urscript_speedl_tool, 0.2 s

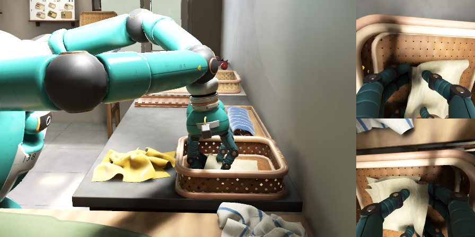R 79 357 826, 15 99 -1, -99 15 5, 20, tips 0 -19 145, 12 18 146, -12 18 147. L 81 358 918, 14 99 -1, 99 -14 -5, 20, tips 0 20 146, 12 -18 147, -12 -18 146. Base. Camera 391, 0 27 96, 100 0 0

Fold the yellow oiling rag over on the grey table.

speedl(in_tool([-0.001, -0.008, -0.003, -0.16, 0.00, 0.00]), a=5) # right
rq_move(200) # right
set_thumb([0.000, -0.008, 0.002]) # right
set_index([0.000, 0.008, 0.001]) # right
set_middle([0.000, 0.011, 0.002]) # right
speedl(in_tool([-0.003, 0.003, -0.005, 0.17, -0.01, -0.01]), a=5) # left
rq_move(201) # left
set_thumb([0.000, 0.006, 0.002]) # left
set_index([0.000, -0.010, 0.001]) # left
set_middle([0.000, -0.010, 0.001]) # left
set_base([0.000, 0.000, 0.00])
